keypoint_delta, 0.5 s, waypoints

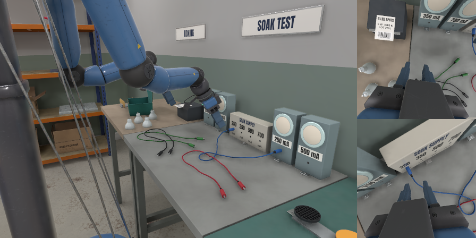R 167 313 959, 48 88 5, 12 0 -99, 34. L -42 259 1129, 41 90 16, 37 0 -93, 34. Base. Camera 392, -1 29 96, 100 2 0

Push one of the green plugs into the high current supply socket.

R430510501512504435452504445 L499502507506495487520495492 B500500500
